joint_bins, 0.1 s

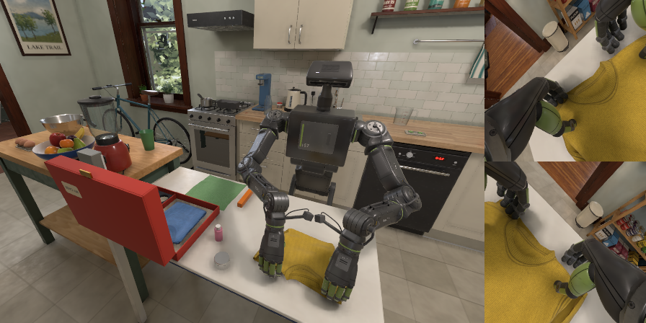R joints 60 8 -56 64 38 -77 34, 603 -21 825, -21 1 -98, 96 18 -20, 43, tips 15 18 124, 21 76 126, 4 76 125, -13 76 121, -28 78 109. L joints 56 25 -52 75 45 -77 27, 595 149 823, -21 0 -98, -96 18 21, 45, tips 15 -18 124, 20 -80 124, 4 -76 125, -12 -76 122, -28 -78 109. Torso joints 393. Base. Camera 1110 73 1469, -81 -37 -45, -41 91 1

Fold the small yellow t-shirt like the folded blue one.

127 129 128 130 127 130 129 114 128 128 128 128 128 128 128 128 128 128 128 128 128 128 128 127 128 128 129 126 130 129 103 128 124 128 128 129 128 128 129 128 129 130 128 128 129 128 128 128 128 128
